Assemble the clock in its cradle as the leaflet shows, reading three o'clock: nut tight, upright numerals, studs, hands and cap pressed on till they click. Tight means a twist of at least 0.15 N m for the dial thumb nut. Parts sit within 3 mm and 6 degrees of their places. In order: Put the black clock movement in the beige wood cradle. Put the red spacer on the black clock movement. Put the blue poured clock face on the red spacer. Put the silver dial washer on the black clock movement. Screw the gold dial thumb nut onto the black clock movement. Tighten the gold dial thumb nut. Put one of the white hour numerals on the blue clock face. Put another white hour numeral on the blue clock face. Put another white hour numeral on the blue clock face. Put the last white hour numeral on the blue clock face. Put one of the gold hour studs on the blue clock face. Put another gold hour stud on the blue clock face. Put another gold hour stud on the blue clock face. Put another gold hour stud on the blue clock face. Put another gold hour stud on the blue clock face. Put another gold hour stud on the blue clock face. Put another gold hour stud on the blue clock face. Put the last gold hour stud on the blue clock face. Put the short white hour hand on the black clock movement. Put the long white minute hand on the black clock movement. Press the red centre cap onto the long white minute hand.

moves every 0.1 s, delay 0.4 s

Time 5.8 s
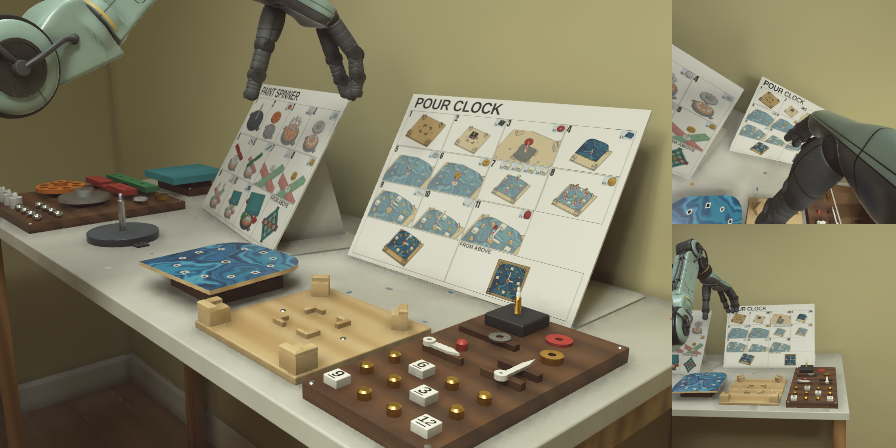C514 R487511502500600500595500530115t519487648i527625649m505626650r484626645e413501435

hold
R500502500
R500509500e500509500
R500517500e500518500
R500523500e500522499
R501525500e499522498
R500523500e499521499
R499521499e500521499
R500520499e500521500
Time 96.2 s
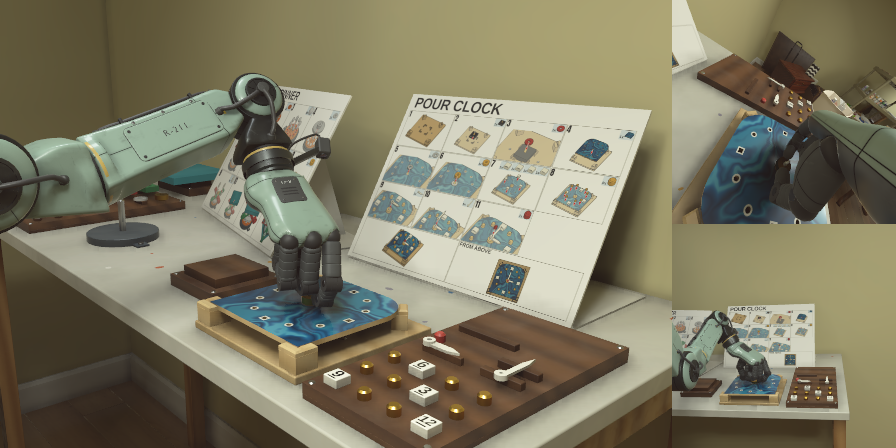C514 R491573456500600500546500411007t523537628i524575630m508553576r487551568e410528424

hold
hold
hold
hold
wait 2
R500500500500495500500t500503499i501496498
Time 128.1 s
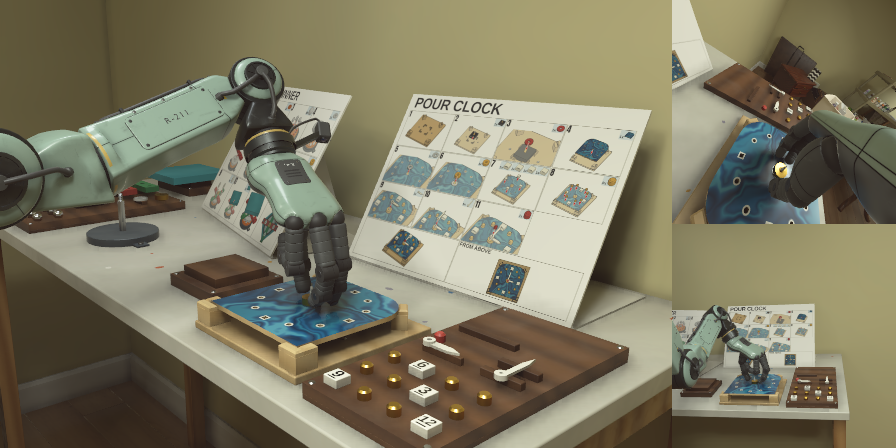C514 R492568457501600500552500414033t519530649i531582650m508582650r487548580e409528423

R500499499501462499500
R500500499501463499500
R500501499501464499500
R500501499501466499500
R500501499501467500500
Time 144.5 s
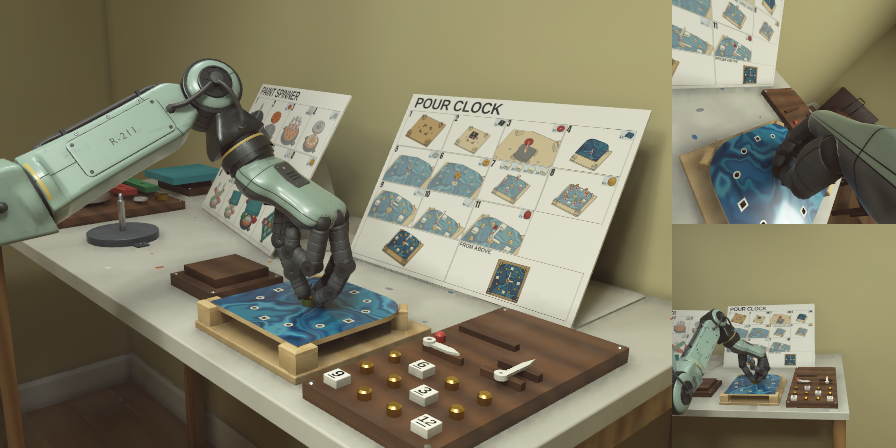C514 R491568457501600501592500460000t511550645i531564648m508574650r487551568e399536412

Rt500496501i500503500m499502500
Rt502490502i500510501m499505500r500499503
Rt506482503i500517501m499509499r500499506
Rt508481503i500519502m500509499r500499506
Rt506491502i498513501m500503500r500499506
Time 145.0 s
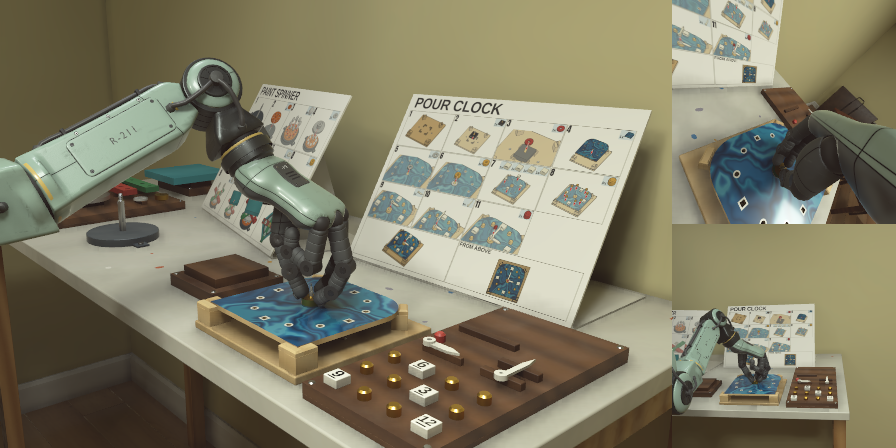C514 R491568457500600501591500459004t511548645i532566648m509577650r487551568e399536412

R501497500500492500500i499502501m500498501r500499505
R501493501500481500500i500497500m500496500r500499505
R500490500500475500500r500499503
R500488499500473499500i500498500
R500487499500473499500
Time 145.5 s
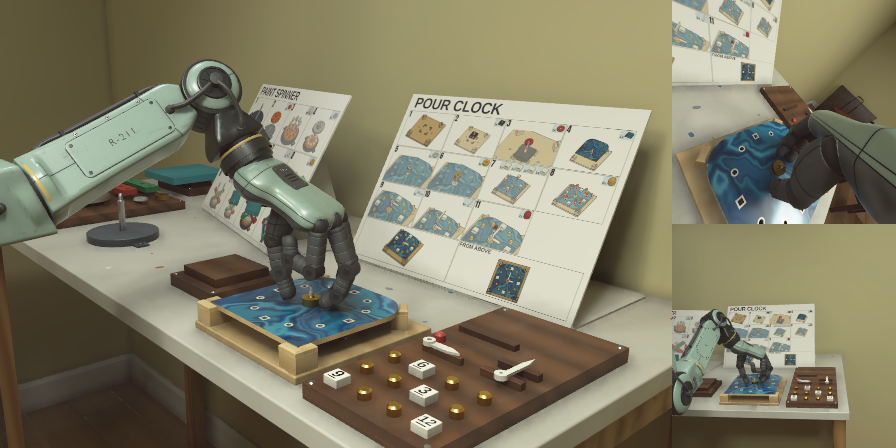C514 R491568456500600500593500463037t519529649i530586650m508584650r487549577e398536411

R500486500500473500500
R500490500500473500500
R501496499501473500500
R501499499501481500500
hold
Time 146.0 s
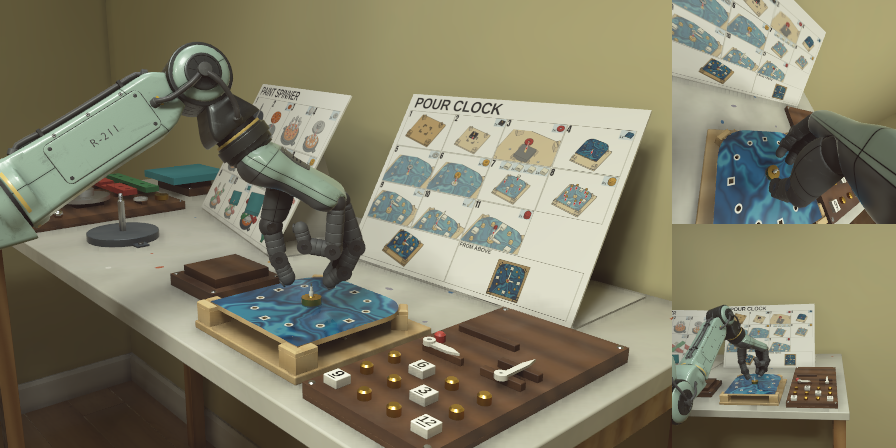C514 R491562456500600499599500513033t519530649i531582650m508582650r487548580e396538405

R500500500500499500500
hold
hold
Rt500498500i499503501m500498499
Rt500487502i498516503m499486490
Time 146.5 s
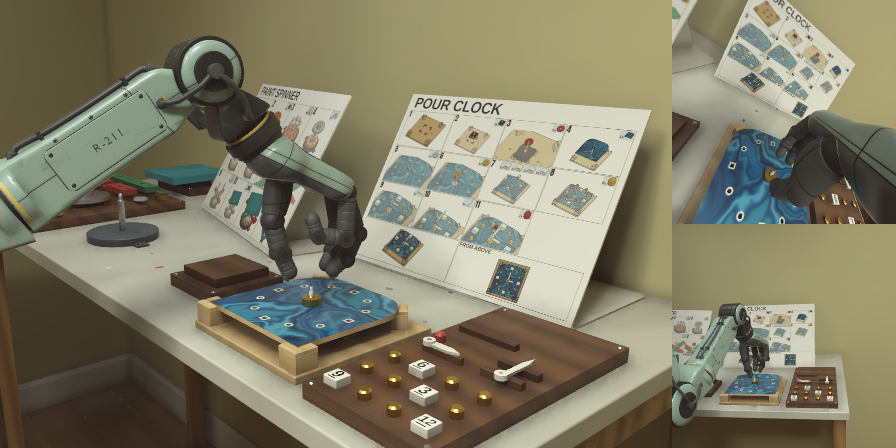C514 R491560456501600500592499539033t519530649i531582650m508582650r487548580e396538402

Rt500472502i494528502m498475470
Rt501467500i493533498m499476454
Rt500471497i493526496m499487456
Rm501496477
Rt500492498i496506498m502499489
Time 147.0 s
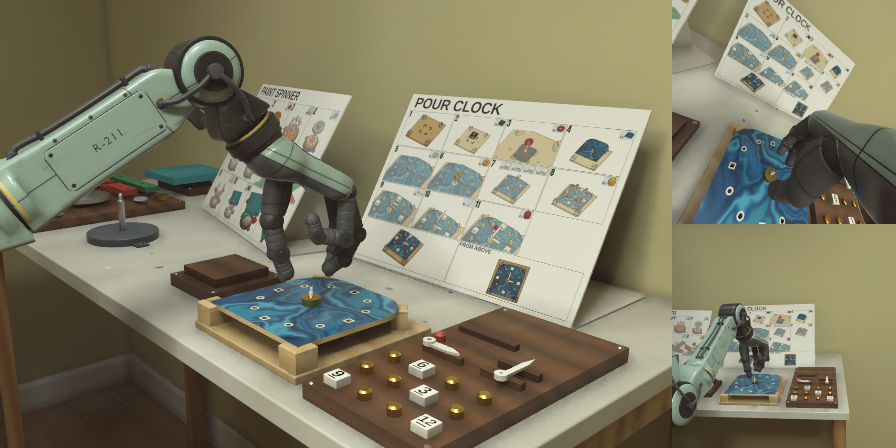C514 R491560456500600500592500539047t519516651i528599653m508566636r487548580e396538402

Rm501500495
Rt501500500i499495501
R502501494500502500500t500504501i500491502
R506502485500505500500t500507501i500489501
R510504475500509501500t500510501i500490500
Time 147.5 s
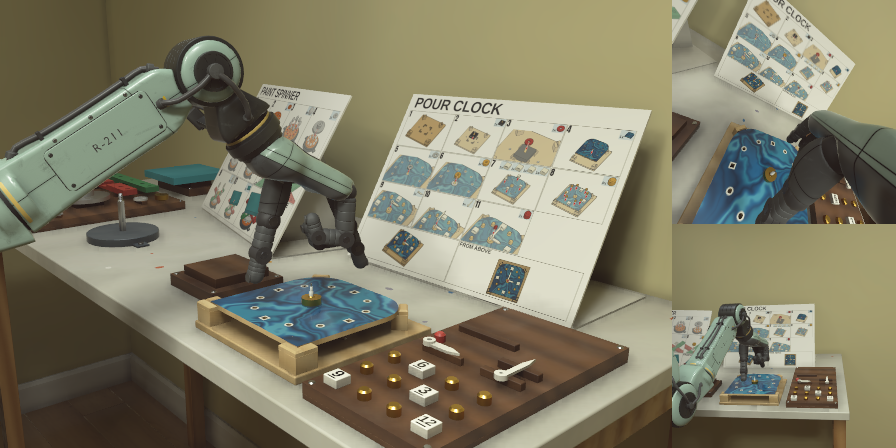C514 R491560456500600500592500539082t519487648i520625648m508552591r487548580e396538402

R514505467500514500500t500510500i500490500
R515506464500517500500t500510500i500490500
R513505466500518500500t500510500i500490496
R512505469499519500500t500510499i500490490
R512505471499519500500t500510493i501490484
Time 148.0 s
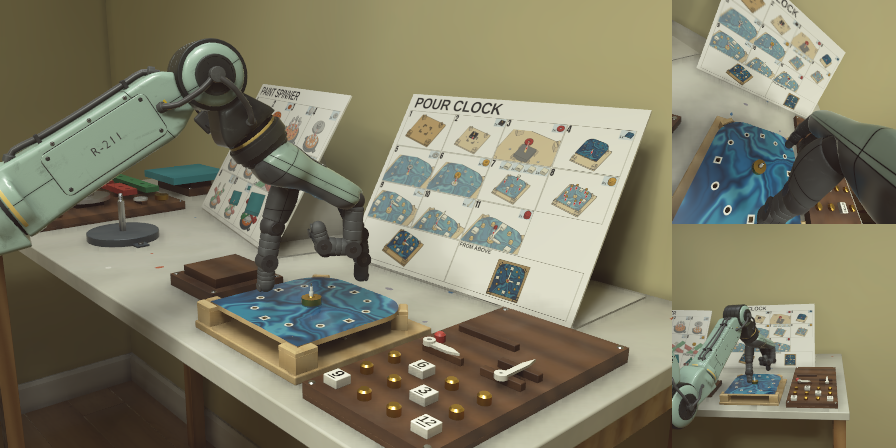C514 R495562446500600500597500526063t520499649i520609650m508553590r487548580e396538400

R512504472499519499500t501510487i502491485
R511504473499518499500t501509484i502491491
R511504474499518500500t502508487i502491497
R511504474500518500500t501509492i501490499
R511504474500518500500t501510497i501495500
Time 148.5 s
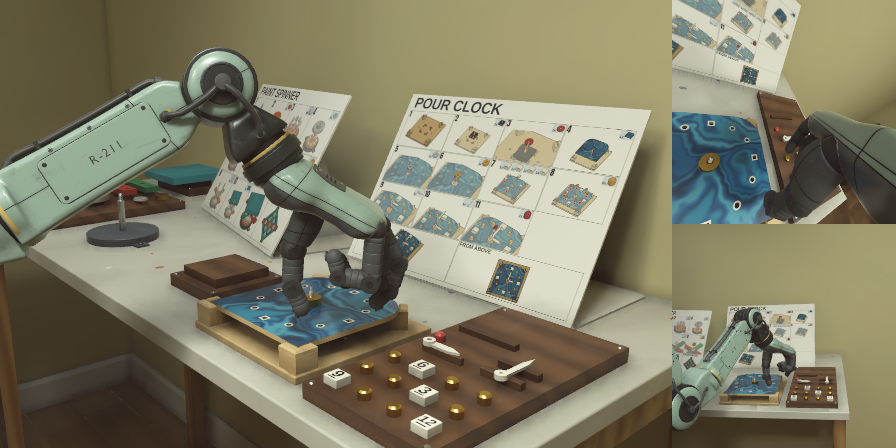C514 R502565429500600501600500491037t520516642i521591634m508553590r487548580e397538399

R511503473499519500500t500509499i500495500
R511504473499519500500i500497500
R512504473499518500500t500501500
R512504470499518500500t500501500
R513504468499518500500t500502500
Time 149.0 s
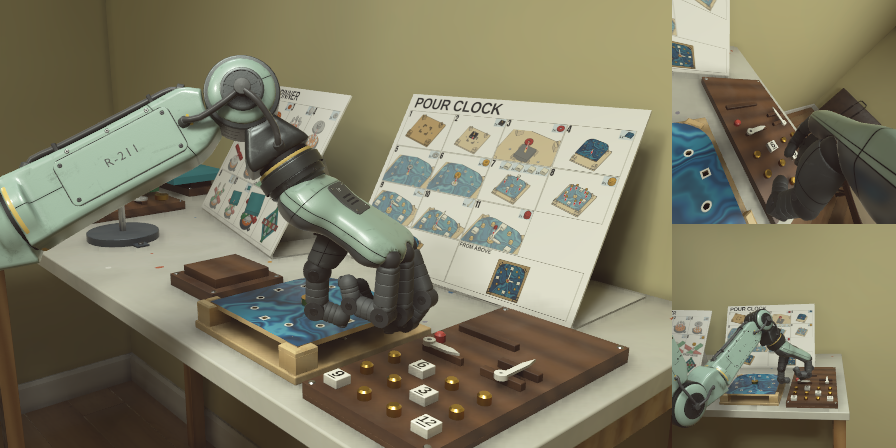C514 R508567414500600501590501457017t522530629i523579631m508553590r487548580e401537398

R514505467500517500500t500500499i500498499
R515506466500516500500t501504498i501495498m500500498r500500498
R511509473499513500500t500502500i500500501m500499500r500500501
R506513484499508499500t500502500i500499500m500500499r499500500
R503516493499504499500t500500501i500502501m500500501r500500501
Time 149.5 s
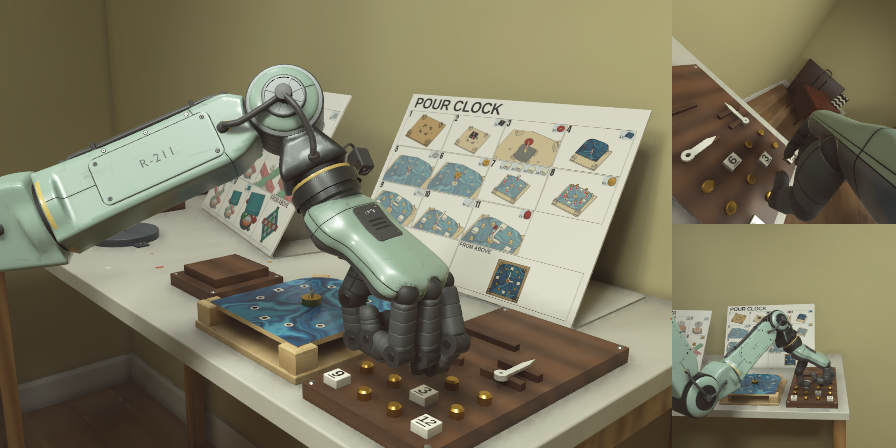C514 R515570397500600501571501429012t522534629i523577630m508553590r487548580e410534398

R501514498
R500509501
hold
hold
Rt500501500i500499500
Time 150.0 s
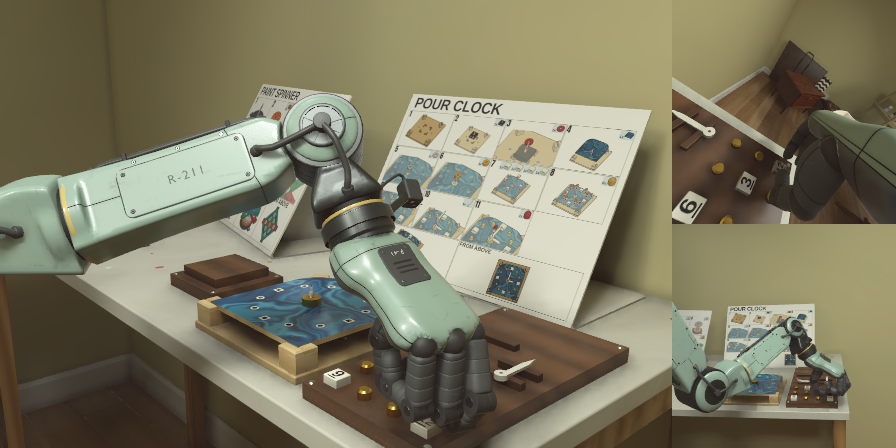C514 R519576389500600500560500420009t522536629i524576631m508552589r487548580e414533396

Rt500504500i500496500
Rt500505500i500495500
Ri501495500
Rt500498500i500498500
Rt500500498i500498498m500500499r500500499
Rt500502498i500497498m500500497r500500497
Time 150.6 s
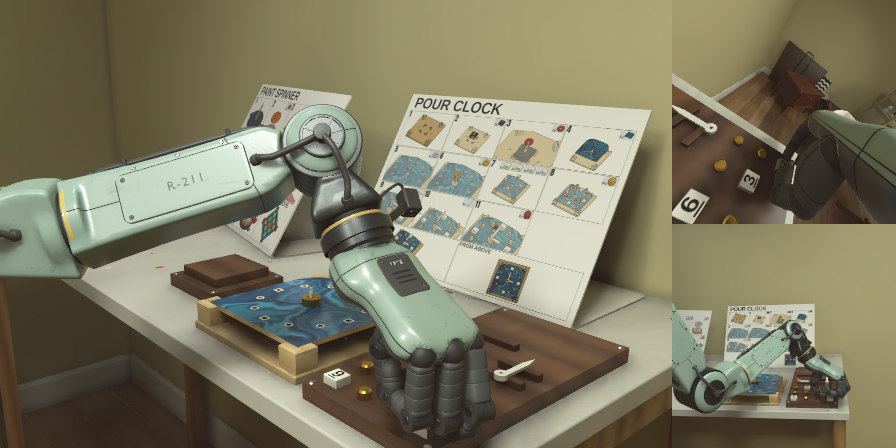C514 R519577389500600500560500420005t522538629i524573631m508552590r487548580e413533396

R500497500t500504498i500496498m500500496r500500496
R500493500i501496499m500500496
R499490505t501505498m500500496r500500497
R497490513t501506498i501495498m500500496r500500497
R495491527501500500500t501507498i501494497m500500496r500500497
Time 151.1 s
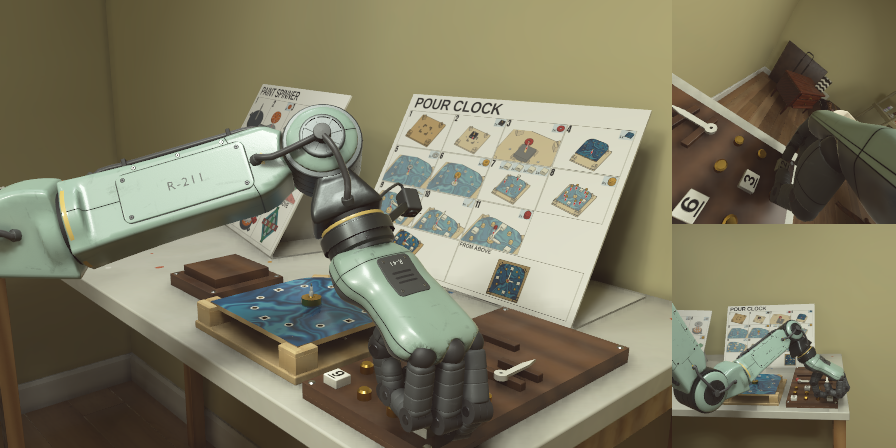C514 R519577389500600500560500420005t522538628i524572630m508552587r487549577e413533396

R493493539i501493497m500500496r500501497
R492495546501500500500
R491496549t501508496i501492496m500501497r500501497
R491496550502500500500
R491496550m500501498r500501497
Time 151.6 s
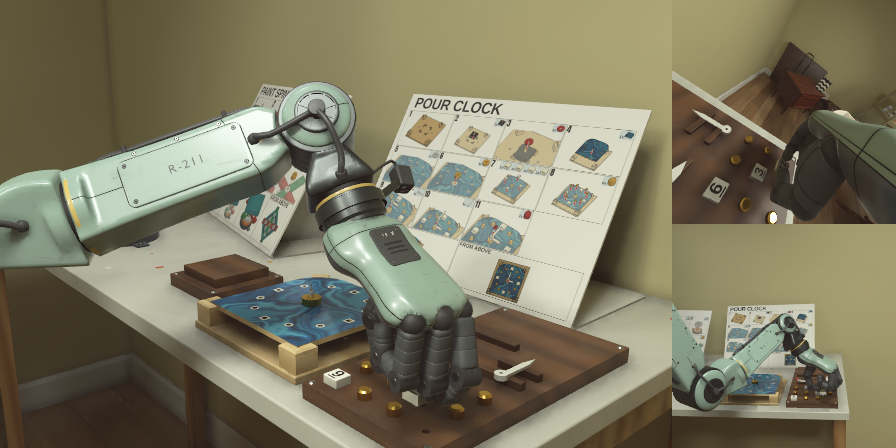C514 R517572400501600501560500420005t522538629i524572631m508553580r487549572e413533400

R491497550502500500500
R491496550503500500500
R491496550m500500499r500501499
R491496550502500500500
R490496550502500500500
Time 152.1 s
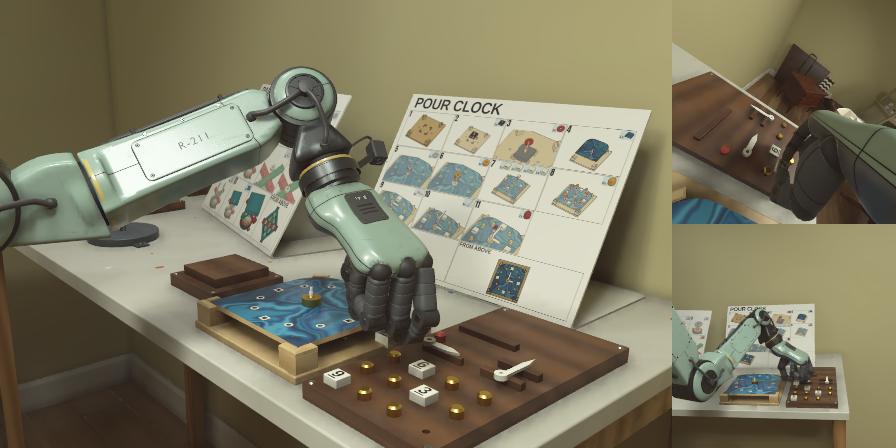C514 R512570424501600503560501420005t523538629i524571631m508554577r487550568e414531408

R491496550502500500500
R492498544
R493499536502500500500
R496503523
R498507510
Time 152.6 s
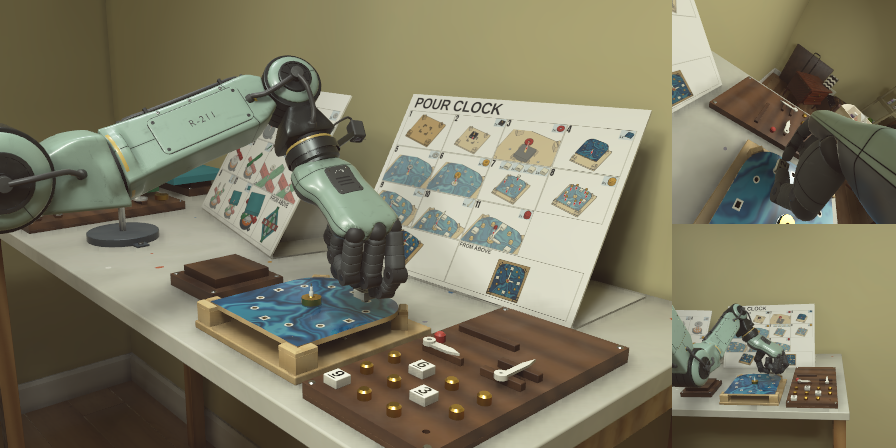C514 R507568455502600506559504420005t523538629i524571631m508554576r487551567e416525423

R499507503
hold
hold
hold
R501504500500499500500
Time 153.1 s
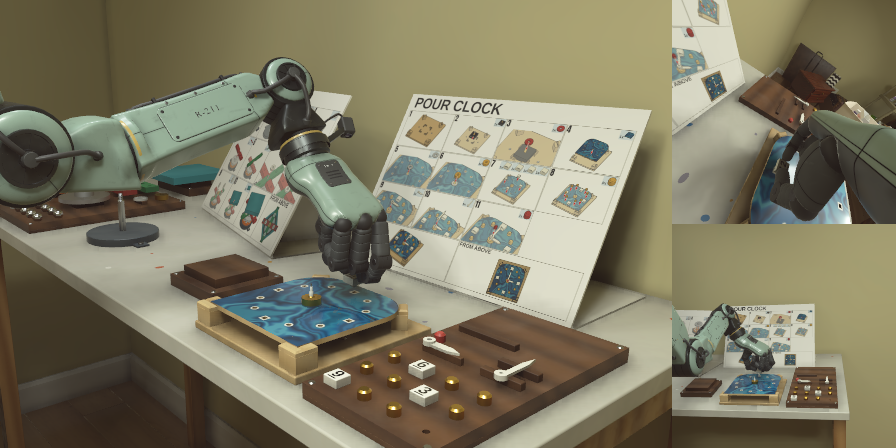C514 R505570466502600508559505419005t523538629i524571631m508554576r487551567e417523428

R502507500
R501505500
hold
R500500500
hold
Rt501509496i502492496
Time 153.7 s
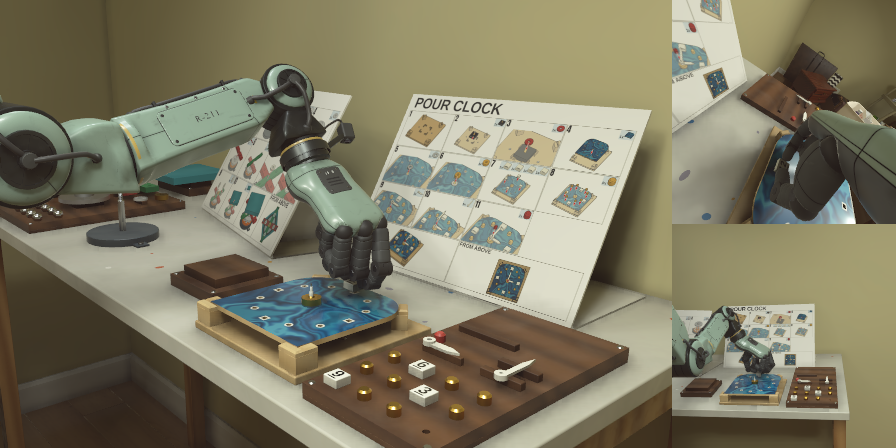C514 R505572467502600508560505420006t523538629i524571631m508554576r487551567e417523428

R500503500t501510496i502491496
R500505500
R500507500
R500509500
R500511500
R500512500
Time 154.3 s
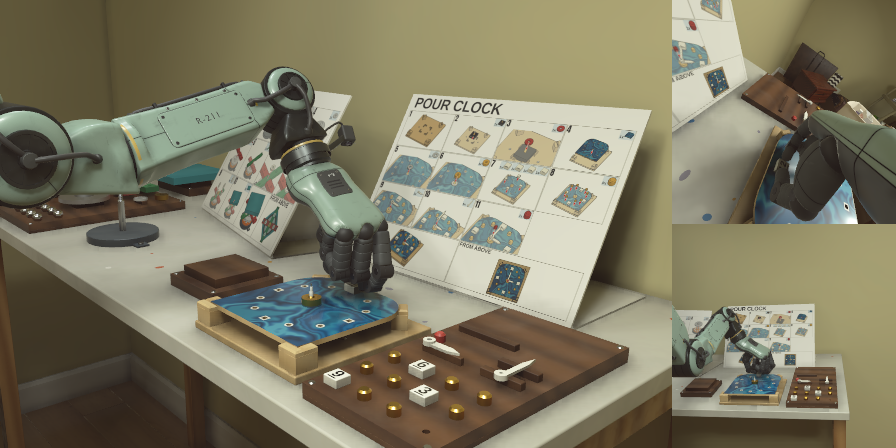C514 R505573467502600508560505420005t523538629i525571631m508554576r487551567e417523428

hold
R500509500
R500505500
R500502500
R500500500
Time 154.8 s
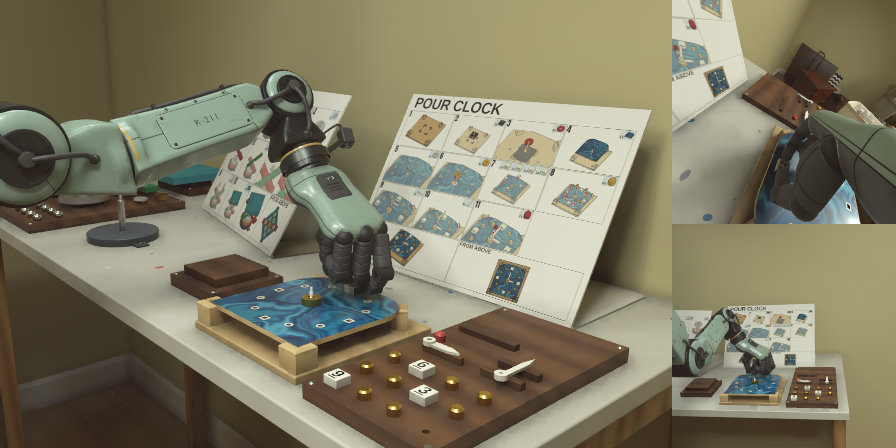C514 R505573467503600508560505420006t522537628i525571630m508554576r487551567e417523428

R500498499
hold
hold
R500499500t501508497i501493496
Rt500503499i500498499
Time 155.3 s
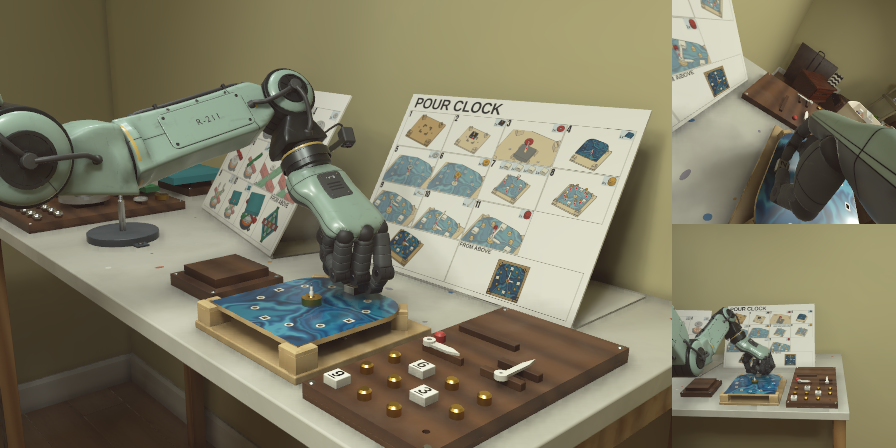C514 R505573467502600508560505420005t522538629i525571631m508554576r487551567e417523428

Rt500499500i500501500
hold
Rt500498500i500502500
Rt500497500i499504500m500499503r500499502
Rt500497500i499505500m500499507r500499506
Rt500499500m500498509r500499506
R500499500i499502499m500499508r500499507
R500494499t500501499m500500506r500499506
R501489496t500501500m500501504r500499505
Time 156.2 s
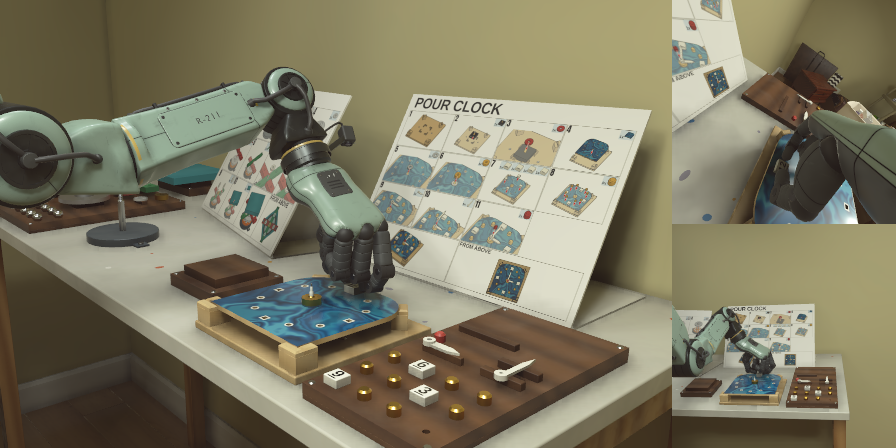C514 R505572467502600508560505420009t522535629i524574631m508553578r487551568e417523428

R503492486r500499503
R506497475499500500500
R509501463
R511502455498500500500
R512503451498500501500
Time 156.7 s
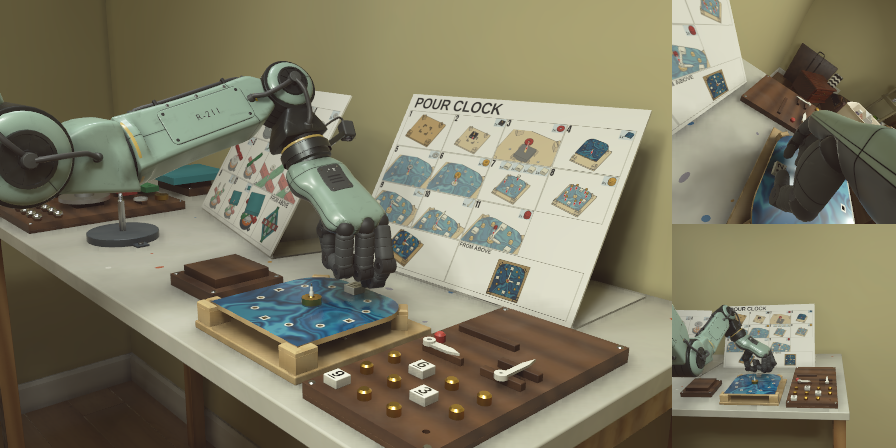C514 R505569465502600508560505420010t522535629i523577630m508552589r487549578e417523427

R512503451498500501500
R512503452498500500500
R511504451497500500500
R512503451
R512503452498500500500
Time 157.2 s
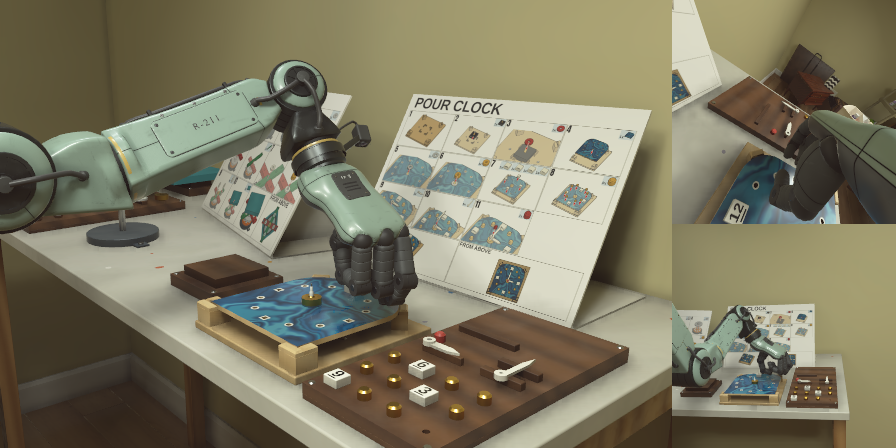C514 R511570443501600505560504420010t522536629i523577630m508552589r487548579e417528416

R511503453498500500500
R510503457498500500500
R507505468
R504508480499501500500
R502511490
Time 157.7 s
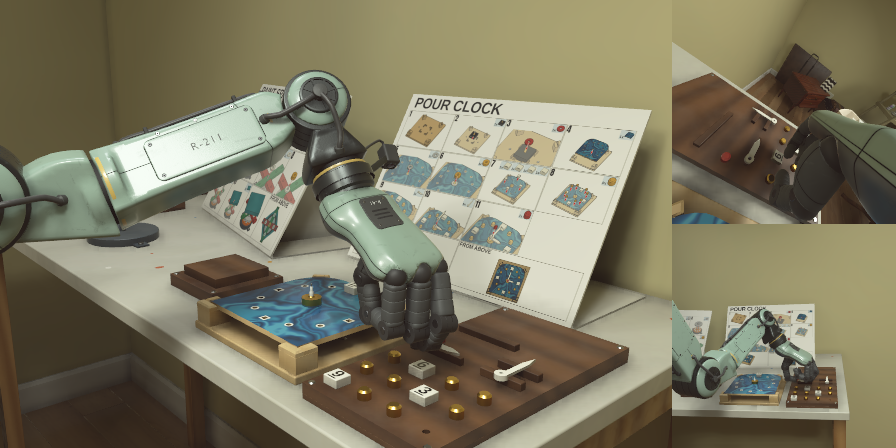C514 R517572416500600502560501420010t522536629i523577630m508552589r487548579e417530405

R501511497
R500507501
R500502501
hold
hold
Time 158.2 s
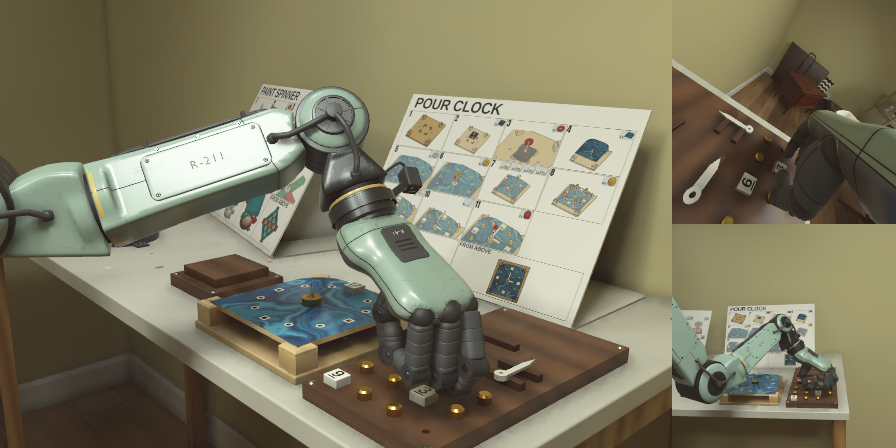C514 R520576403500600501560501420010t522536629i523577630m508552589r487548579e417531402

Rt500503500i500497500
Rt500504500i501495500
hold
Rt500498499i501495500
Ri500495500
Ri500495500
